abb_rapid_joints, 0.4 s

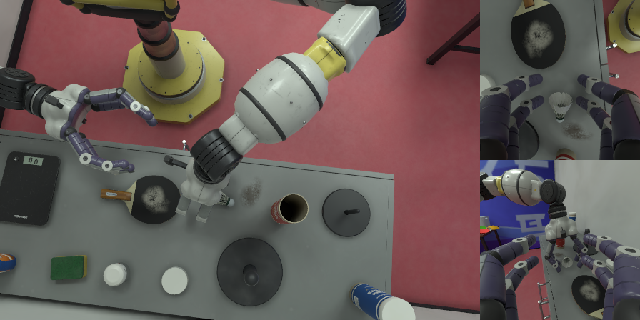R joints 121 31 -113 121 -37 -17 -123, 628 178 235, 29 95 -7, 96 -29 0, 110, tips 29 -68 235, 29 67 235, -29 68 235, -29 -68 235. L joints -42 134 50 103 -59 67 -150, 718 338 52, 14 -19 -97, -96 21 -18, 80, tips 29 53 235, 29 -53 234, -29 -53 235, -29 53 234. Torso joints 372. Camera 811 466 1089, -19 -2 -98, -11 99 0
T_ROB_R: MoveAbsJ [120.7,30.7,-112.7,121.1,-37.5,-17.0,-122.8], vmax, fine, tool0;
T_ROB_R: g_MoveTo 109.5;
T_ROB_R: Set_thumb [29.5,-67.8,235.0];
T_ROB_R: Set_index [29.5,67.3,234.9];
T_ROB_R: Set_middle [-29.5,67.7,234.9];
T_ROB_R: Set_ring [-29.5,-67.6,234.9];
T_ROB_L: MoveAbsJ [-42.3,134.0,50.3,103.0,-59.0,66.9,-149.9], vmax, fine, tool0;
T_ROB_L: g_MoveTo 79.7;
T_ROB_L: Set_thumb [29.5,52.6,234.5];
T_ROB_L: Set_index [29.5,-52.8,234.4];
T_ROB_L: Set_middle [-29.5,-52.5,234.6];
T_ROB_L: Set_ring [-29.5,52.8,234.5];
Set_torso [371.5];

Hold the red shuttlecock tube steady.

T_ROB_R: MoveAbsJ [120.7,30.7,-112.6,121.1,-37.5,-17.0,-122.8], vmax, fine, tool0;
T_ROB_R: g_MoveTo 109.7;
T_ROB_R: Set_thumb [29.5,-68.4,235.0];
T_ROB_R: Set_index [29.5,67.7,234.9];
T_ROB_R: Set_middle [-29.5,68.1,234.9];
T_ROB_R: Set_ring [-29.5,-68.0,234.9];
T_ROB_L: MoveAbsJ [-42.7,134.0,49.9,103.5,-59.6,65.9,-149.6], vmax, fine, tool0;
T_ROB_L: g_MoveTo 70.0;
T_ROB_L: Set_thumb [29.5,47.8,234.6];
T_ROB_L: Set_index [29.5,-47.6,234.4];
T_ROB_L: Set_middle [-29.5,-46.9,234.6];
T_ROB_L: Set_ring [-29.5,46.9,234.5];
